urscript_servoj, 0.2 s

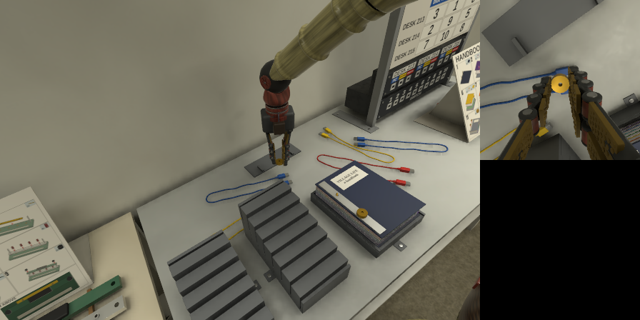R joints -8 40 27 64 0 49 -137, 740 101 89, 1 1 -100, -58 -82 -1, 22. Torso joints 255. Base. Camera 271 499 630, 67 -36 -65, -58 -80 -15
servoj([-0.1385, 0.6961, 0.4682, 1.1115, 0.0060, 0.8491, -2.3911])
rq_move(213)
set_torso([0.255])
set_base([0.000, 0.000, 0.0000])

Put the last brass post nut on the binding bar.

servoj([-0.1366, 0.5566, 0.5361, 1.2610, 0.0058, 0.7851, -2.5239])
rq_move(255)
set_torso([0.259])
set_base([0.000, 0.000, -0.0003])
